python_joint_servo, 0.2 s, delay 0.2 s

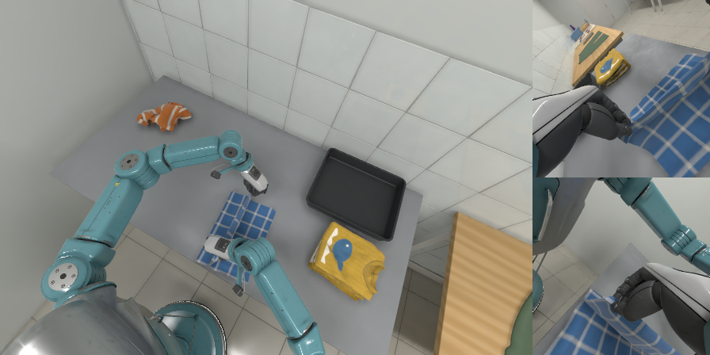R joints 100 7 -78 93 106 -65 -32, 405 128 910, -3 9 -100, -41 91 9, 0, tips 16 41 122, 21 55 124, 4 56 124. L joints 102 44 -73 77 101 -76 -34, 619 225 911, -3 8 -100, -41 91 9, 0, tips 15 -39 126, 20 -53 126, 4 -52 126. Torso joints 166. Base. Camera 381 -50 1692, 35 33 -88, 77 -63 7
right.servo_j([1.743, 0.115, -1.355, 1.622, 1.848, -1.132, -0.551])
right.gripper.move(0.000)
right.move_thumb(0.016, 0.041, 0.122)
right.move_index(0.021, 0.055, 0.124)
right.move_middle(0.004, 0.056, 0.124)
left.servo_j([1.774, 0.768, -1.282, 1.348, 1.771, -1.327, -0.593])
left.gripper.move(0.000)
left.move_thumb(0.015, -0.039, 0.126)
left.move_index(0.020, -0.053, 0.126)
left.move_middle(0.004, -0.052, 0.126)
torso.move(0.166)
base.move(0.000, 0.000, 0.000)

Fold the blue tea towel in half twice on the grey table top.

right.servo_j([1.786, 0.061, -1.338, 1.600, 1.859, -1.154, -0.509])
right.move_thumb(0.017, 0.052, 0.118)
right.move_index(0.021, 0.048, 0.122)
right.move_middle(0.004, 0.053, 0.123)
left.servo_j([1.791, 0.836, -1.253, 1.397, 1.798, -1.364, -0.587])
left.move_thumb(0.017, -0.059, 0.118)
left.move_index(0.020, -0.039, 0.121)
left.move_middle(0.005, -0.045, 0.122)
